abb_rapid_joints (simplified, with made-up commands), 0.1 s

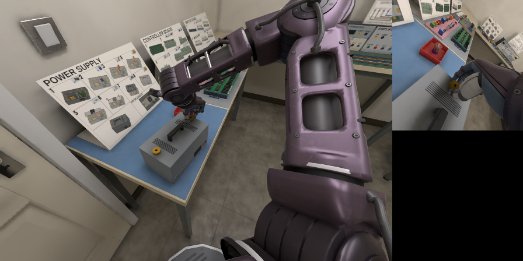R joints 133 39 -139 116 80 -80 127, 483 -238 128, 0 0 -100, 52 -85 0, 17, tips 13 24 104, 20 53 105, 5 54 105, -9 36 47, -18 35 43. Torso joints 599. Base. Head -31 46. Camera 120 -44 481, 60 -36 -72, -51 -86 0
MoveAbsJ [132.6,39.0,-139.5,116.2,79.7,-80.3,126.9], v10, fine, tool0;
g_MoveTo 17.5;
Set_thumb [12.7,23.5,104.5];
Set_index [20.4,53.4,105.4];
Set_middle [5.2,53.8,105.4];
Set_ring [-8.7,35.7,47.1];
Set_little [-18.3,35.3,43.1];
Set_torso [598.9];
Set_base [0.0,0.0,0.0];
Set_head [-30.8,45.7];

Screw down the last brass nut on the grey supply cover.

MoveAbsJ [135.3,43.1,-141.6,120.1,73.6,-73.5,116.3], v200, fine, tool0;
g_MoveTo 21.2;
Set_thumb [12.7,20.5,104.5];
Set_index [20.4,56.4,105.4];
Set_middle [5.2,56.8,105.4];
Set_ring [-8.7,34.2,47.0];
Set_little [-17.9,34.9,43.0];
Set_base [-0.1,0.1,0.0];
